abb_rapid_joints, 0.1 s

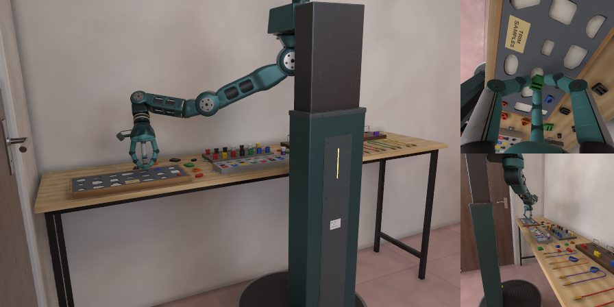R joints -58 59 42 41 -109 83, 313 505 65, 0 0 -100, 97 -25 0, 25, tips 0 -20 152, 19 11 152, -18 10 152. Torso joints 576. Base. Camera -1042 831 426, 87 -44 -24, -46 -89 -3
MoveAbsJ [-58.2,58.8,41.6,40.7,-109.3,83.3], vmax, fine, tool0;
g_MoveTo 25.4;
Set_thumb [0.0,-20.1,152.3];
Set_index [19.4,11.2,152.3];
Set_middle [-17.8,10.3,152.5];
Set_torso [575.8];
Set_base [0.0,0.0,0.0];

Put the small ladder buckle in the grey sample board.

MoveAbsJ [-58.2,58.1,42.0,40.6,-108.6,83.3], vmax, fine, tool0;
g_MoveTo 21.8;
Set_thumb [0.0,-18.3,151.9];
Set_index [17.4,10.2,151.6];
Set_middle [-16.2,9.5,151.8];
Set_base [0.1,0.0,0.0];
